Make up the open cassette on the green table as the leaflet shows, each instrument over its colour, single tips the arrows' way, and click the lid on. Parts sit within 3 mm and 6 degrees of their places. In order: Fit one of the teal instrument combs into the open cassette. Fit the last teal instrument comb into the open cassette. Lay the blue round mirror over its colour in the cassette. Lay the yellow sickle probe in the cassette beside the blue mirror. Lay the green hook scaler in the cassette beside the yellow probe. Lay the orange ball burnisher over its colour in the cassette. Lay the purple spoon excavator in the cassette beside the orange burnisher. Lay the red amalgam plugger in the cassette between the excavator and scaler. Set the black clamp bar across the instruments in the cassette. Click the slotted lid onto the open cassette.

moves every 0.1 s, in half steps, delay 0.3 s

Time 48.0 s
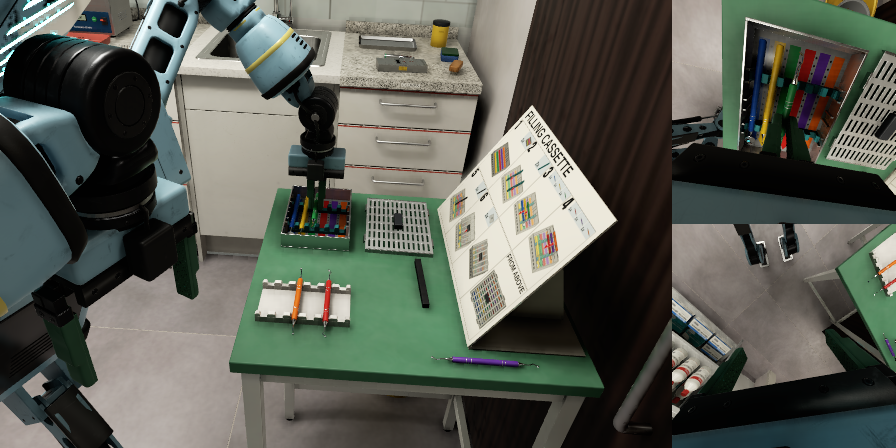C534 R459584331501600500547499588110e424553266 L493646482500600499600500495009e438536481

Le496504505
hold
hold
hold
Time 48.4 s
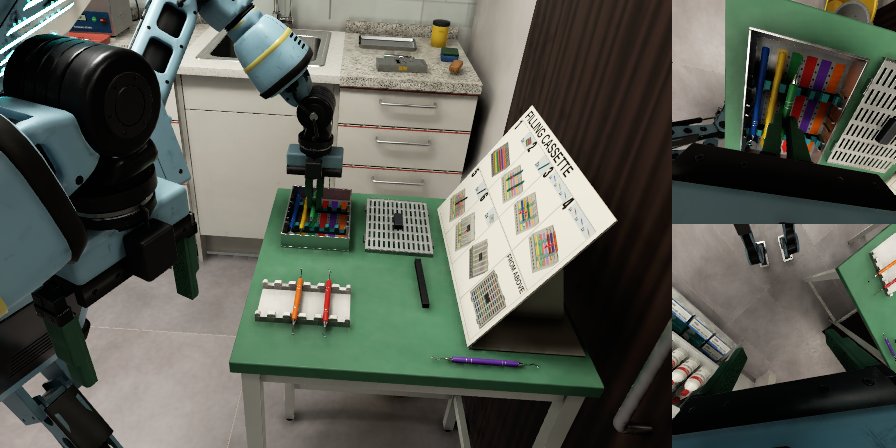C534 R459584331501600500547499588110e424553266 L492646482500600500600500495009e437536482

L501514498
L501528498
L500528500
L500522500
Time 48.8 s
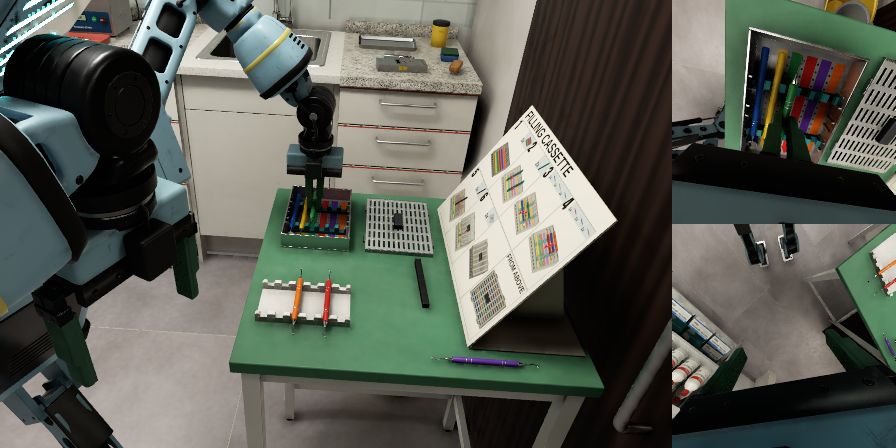C534 R459584331501600500547499588110e424553266 L492647482500600500600500495009e438537482

L500518500
L500516500
hold
hold
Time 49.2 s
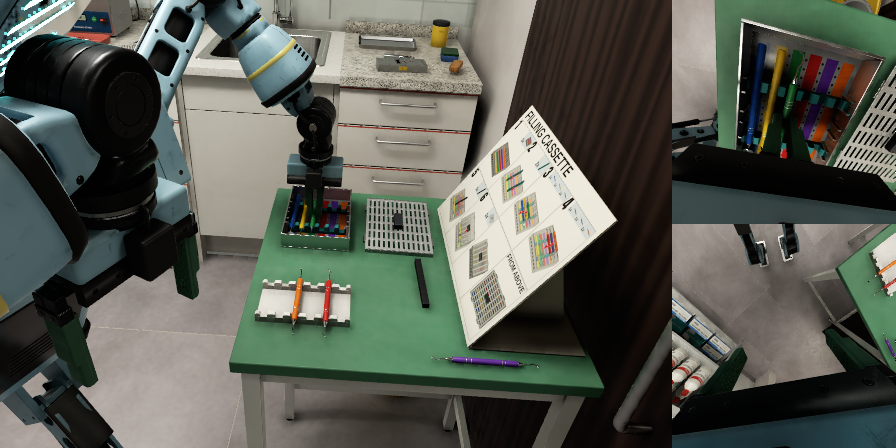C534 R459584331501600500547499588110e424553266 L492652482500600500600500495009e441539483

L500504500500500500510
L500504500500500500504
hold
hold
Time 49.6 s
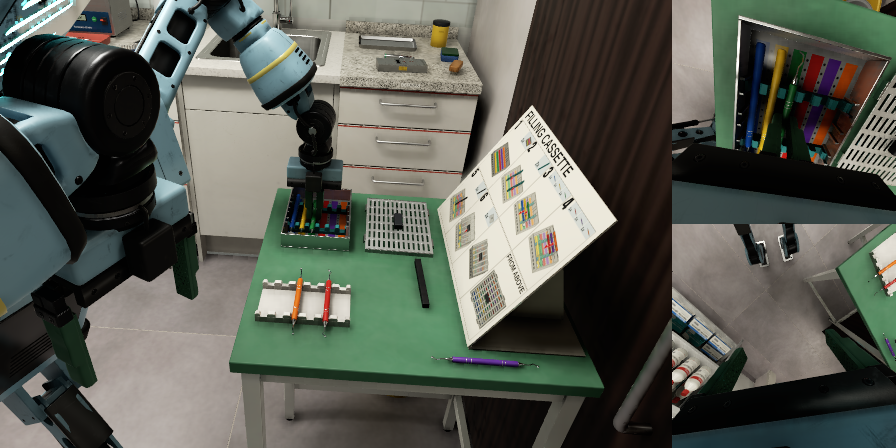C534 R459584331501600500547499588110e424553266 L492653482500600500600500495015e442539483

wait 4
L500498500
L500492500
L498482499
L498462499
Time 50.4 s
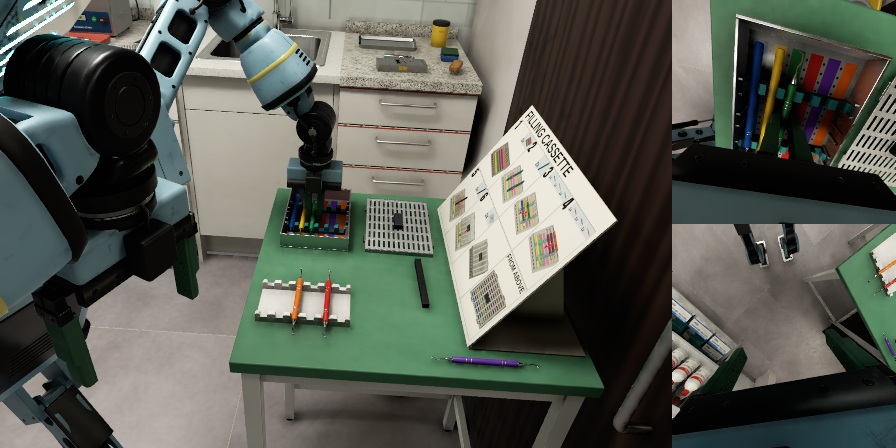C534 R459584331501600500547499588110e424553266 L492654482500600500600500495013e442539483

L499446494500500500523
L499450467500500507500
L500466433501498516500e517482477
L501480407500498520500e538490478
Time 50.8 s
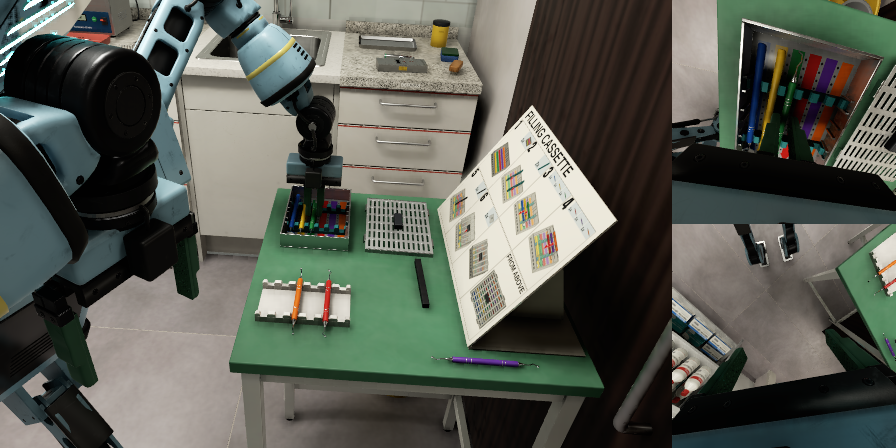C534 R459584331501600500547499588110e424553266 L492648482500600500600500495013e438536481

L502490395501500523500e546506491
L501496390502500521500e555516493
L501502390500500520500
L501504390499498522500
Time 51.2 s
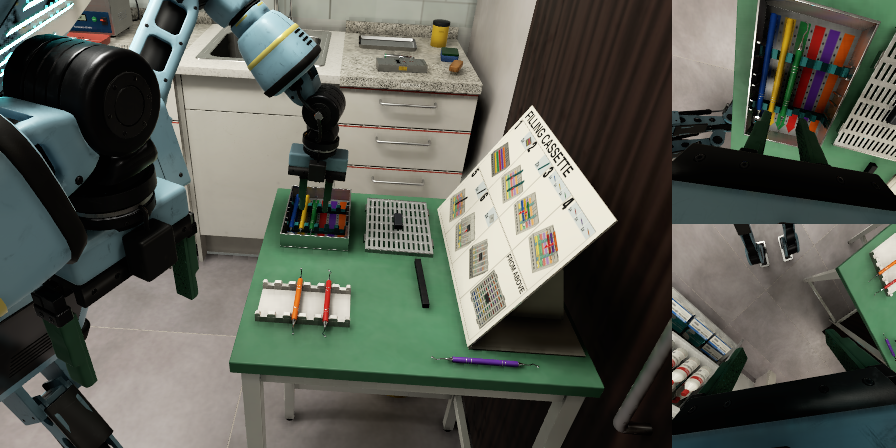C534 R459584331501600500547499588110e424553266 L492641467489599500599511496036e444534477

L500508391500498524500
L501510400501500523500
L502508412500500520500
L501506427498500516500
